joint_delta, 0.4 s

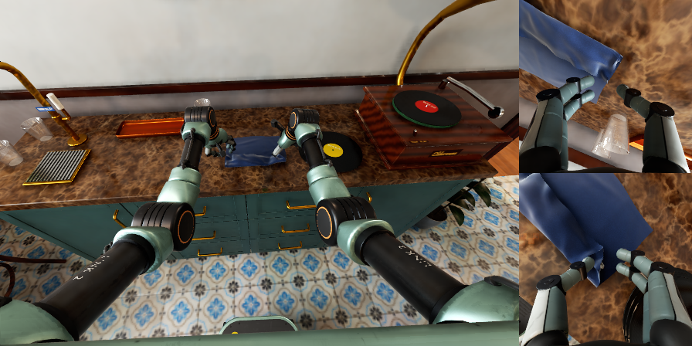R joints 46 -9 52 4 -72 40, 735 -104 962, 42 22 -88, 76 -61 21, 31, tips 0 -25 145, 12 24 146, -12 24 147. L joints 46 -10 55 -2 -80 -61, 718 116 969, 35 -13 -93, -34 90 -26, 32, tips 0 25 145, 12 -24 147, -12 -24 147. Torso joints 804. Base. Camera 132 -3 1559, 62 -2 -78, -4 -100 0

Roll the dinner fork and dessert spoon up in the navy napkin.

R492486553457386541501t500500500i500500500m500500500 L491489532481420841499t500500500i500500500m500500500 B500500500
